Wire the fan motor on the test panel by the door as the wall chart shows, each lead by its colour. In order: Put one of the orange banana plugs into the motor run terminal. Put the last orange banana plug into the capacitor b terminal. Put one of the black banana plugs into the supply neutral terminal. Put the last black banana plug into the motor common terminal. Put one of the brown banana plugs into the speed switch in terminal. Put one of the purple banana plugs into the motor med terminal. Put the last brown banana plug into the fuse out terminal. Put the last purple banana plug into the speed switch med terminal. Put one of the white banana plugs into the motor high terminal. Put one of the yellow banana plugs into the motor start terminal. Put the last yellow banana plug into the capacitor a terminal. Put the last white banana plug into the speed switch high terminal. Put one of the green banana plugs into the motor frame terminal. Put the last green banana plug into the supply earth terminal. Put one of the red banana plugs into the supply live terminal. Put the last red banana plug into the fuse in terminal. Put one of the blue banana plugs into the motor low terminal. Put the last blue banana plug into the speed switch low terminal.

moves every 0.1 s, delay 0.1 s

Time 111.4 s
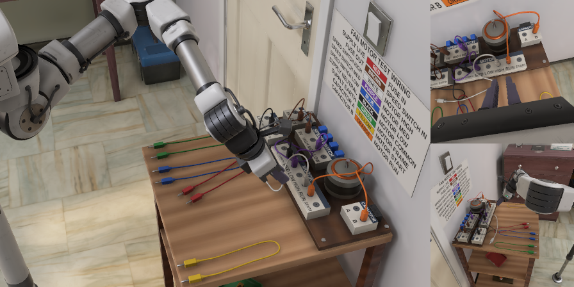C542 R536719463551585516528501404017e462647530

R462492464489502537500
R464496462489502538500
R465498461489502538500
R466499462489502538500
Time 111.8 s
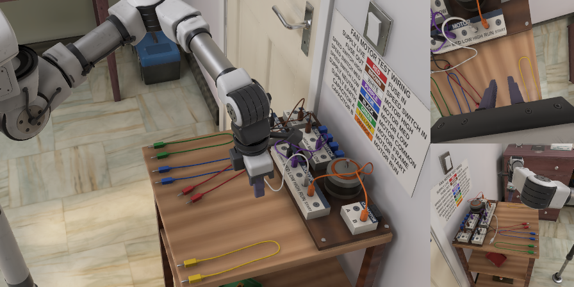C542 R521716449505600502525501403024e468648524

R466500462490502537500
R467503464490501537500
R469508465491501537500
R474520470491501535500
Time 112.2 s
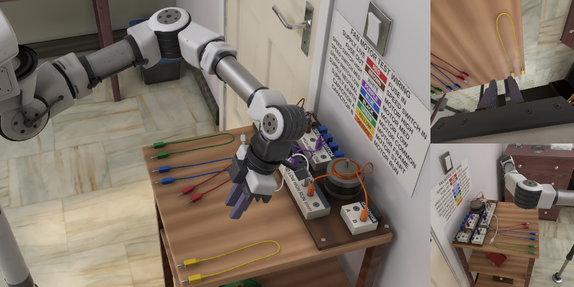C542 R507716435455589490523501403024e478659514

R479530475492502531500
R487533485495501521500
R494527493498500510500
R498518499
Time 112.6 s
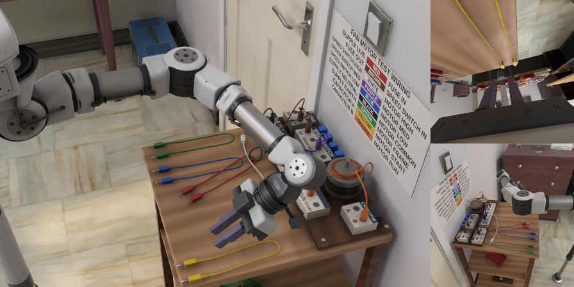C542 R500727426426565485521501402024e485677503

R499512500
R500506500
hold
hold
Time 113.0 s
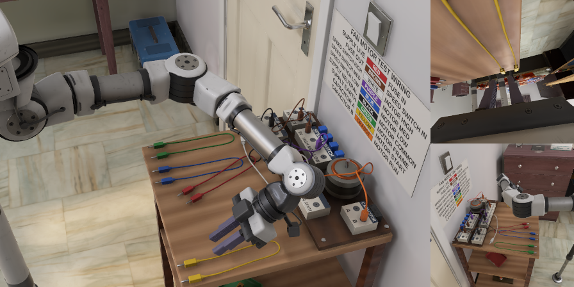C542 R499731426425565485521501402024e485681503

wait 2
R496501499
R490503497500499499500
R480507495500497497500
R474510493501495496500e491499518
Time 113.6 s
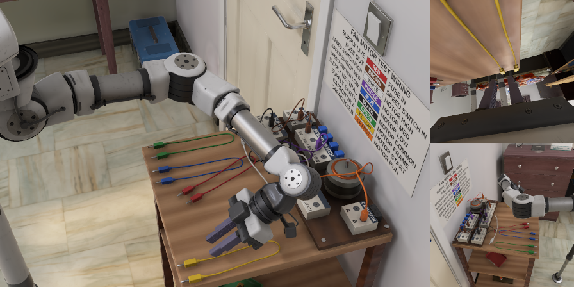C542 R497732425426566484522501402024e484681504

R473514493501495496500
R478517494501496496500
R487518496
R495514498
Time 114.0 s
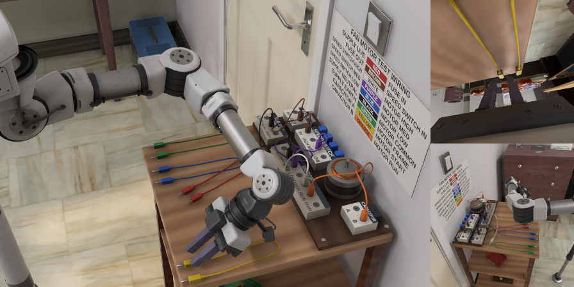C542 R487738423431570481528500404024e481682510

R499510500500499500500
R500507500
hold
hold
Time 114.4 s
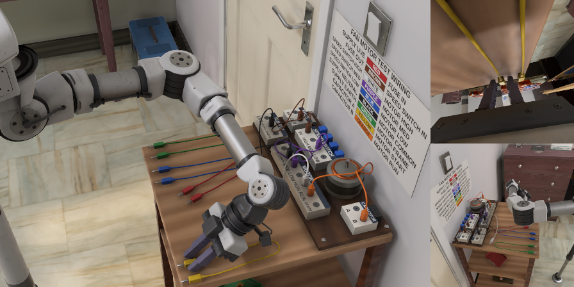C542 R486741423432570480529500404024e480684511

hold
R500502500500500500476
hold
hold
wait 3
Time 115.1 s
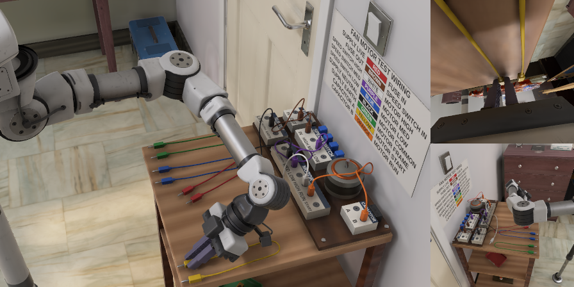C542 R486741423431570480529500404010e481684511

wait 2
R500492500
R500479500501501499500
R502459501502501496500
R507446504503500491500
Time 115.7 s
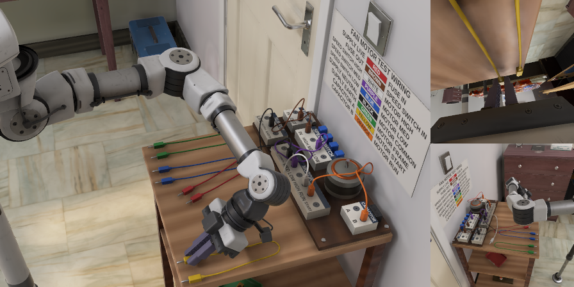C542 R486736423432571481528501404010e481683511

R519446512505500484500e496450508
R532455520507500478500e493448508
R544471526508500474500e491454507
R549484529509500472500e489461507
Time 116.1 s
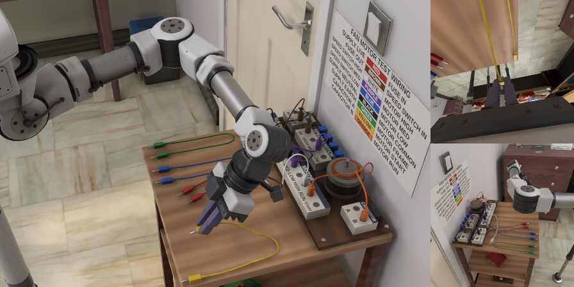C542 R496717428451586486528501404010e479665514

R551492530509500471500
R551493530510501471500
R551494530510501471500
R551494529509500471500
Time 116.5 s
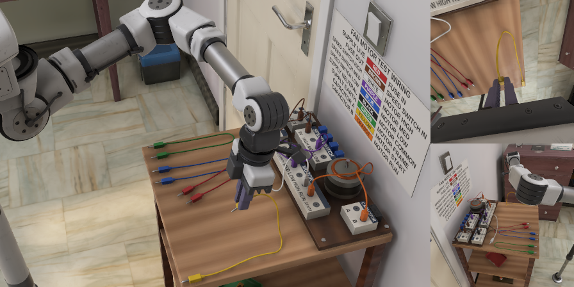C542 R516713440488599498528501404010e475652517

R551495529509500470500
R551495528509500470500
R552496525509500471500
R551500522509500472500
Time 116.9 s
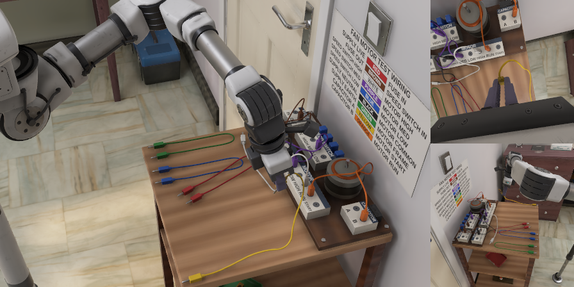C542 R539711452532594510528501404010e470643519

R549512515507500476500
R543525507505501481500
R528531502503500489500
R512530500
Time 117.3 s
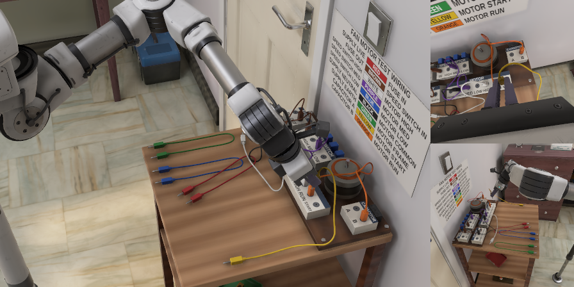C542 R556718456556581517528501404010e473647517

R502522499
R500514499
R500507499
hold
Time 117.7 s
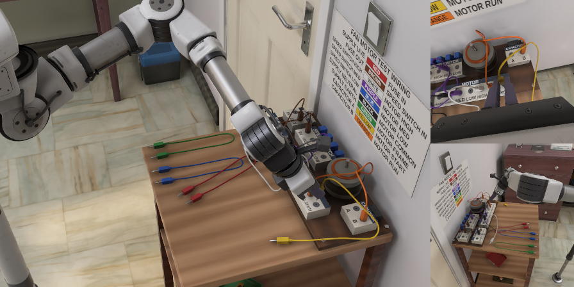C542 R557724455557581517528501404010e474650516

hold
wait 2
R500504500
R499507500
R499509500
